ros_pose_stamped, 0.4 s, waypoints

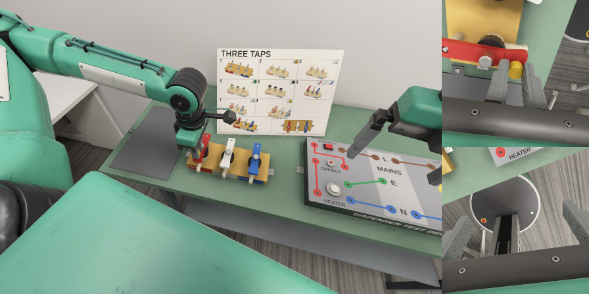R 395 -155 288, 0 0 -100, 0 -100 0, 110. L 384 233 111, 0 1 -100, -98 -19 0, 17. Base. Head 25 52. Camera 122 32 547, 55 26 -79, 43 -90 0
right_pose: {position: {x: 0.3951, y: -0.1550, z: 0.2878}, orientation: {x: 1.000, y: 0.000, z: -0.001, w: 0.000}}
right_gripper: {position: 0.1100}
left_pose: {position: {x: 0.3836, y: 0.2329, z: 0.1112}, orientation: {x: -0.772, y: 0.635, z: 0.002, w: 0.003}}
left_gripper: {position: 0.0168}
base: {forward: 0.0000, left: 0.0000, turn_left: 0.000}
head: {pan: 0.441, tilt: 0.908}

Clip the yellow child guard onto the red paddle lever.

right_pose: {position: {x: 0.3950, y: -0.1548, z: 0.2879}, orientation: {x: 1.000, y: 0.000, z: 0.000, w: 0.000}}
left_pose: {position: {x: 0.3838, y: 0.2325, z: 0.1046}, orientation: {x: -0.775, y: 0.632, z: 0.002, w: 0.002}}
left_gripper: {position: 0.0088}
base: {forward: 0.0002, left: -0.0002, turn_left: -0.001}
head: {pan: 0.435, tilt: 0.904}
